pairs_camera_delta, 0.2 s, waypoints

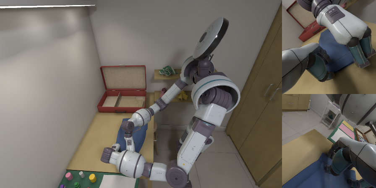R -71 509 1102, 5 83 55, 3 55 -83, 35, tips 21 31 152, 30 87 154, 6 87 154. L -191 516 1103, 6 80 59, 4 59 -80, 40, tips 21 -28 154, 30 -88 155, 6 -89 154. Base. Camera 1056, -6 -83 -56

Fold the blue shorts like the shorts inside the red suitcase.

R: position x=+0 y=+4 z=+3 rotation rx=-0.4 ry=+0.1 rz=-0.1 grip=-27 thumb thumb_x=+3 thumb_y=+22 thumb_z=-6 index index_x=+0 index_y=-14 index_z=-3 middle middle_x=+0 middle_y=-7 middle_z=-2 | L: position x=+0 y=+3 z=+1 rotation rx=-0.3 ry=+0.1 rz=-0.1 grip=-9 thumb thumb_x=+0 thumb_y=-6 thumb_z=+0 index index_x=+0 index_y=+6 index_z=+0 middle middle_x=+0 middle_y=+3 middle_z=+1 | base forward=+0 left=+0 turn_left=+0.0
